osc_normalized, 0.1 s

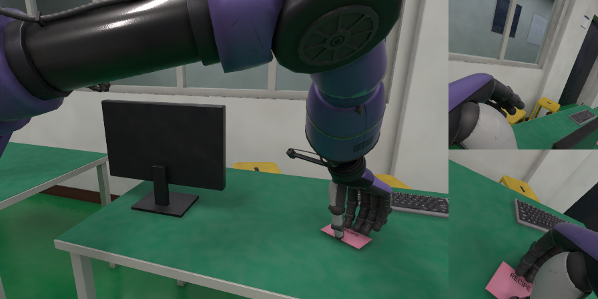R 723 -936 778, 0 -1 -100, 87 -50 0, 46, tips 26 45 218, 37 117 219, 7 119 219, -22 114 213, -48 117 191. L 764 28 1177, -14 -80 -58, -94 29 -16, 159, tips 26 11 217, 37 -173 220, 7 -175 219, -22 -176 213, -49 -175 183. Camera -140 -836 1264, 91 31 -29, 32 -95 0

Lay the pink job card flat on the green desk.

[0.000, 0.001, 0.017, 0.000, 0.000, 0.000, 0.29, 0.001, -0.011, 0.000, 0.000, 0.016, -0.001, 0.000, 0.009, -0.001, 0.000, 0.019, 0.000, 0.000, 0.013, 0.000, -0.011, -0.007, -0.008, -0.008, 0.025, 0.008, -0.64, 0.001, -0.041, -0.002, 0.000, 0.026, 0.003, 0.000, 0.035, 0.000, 0.000, 0.036, 0.000, 0.006, 0.011, 0.000]
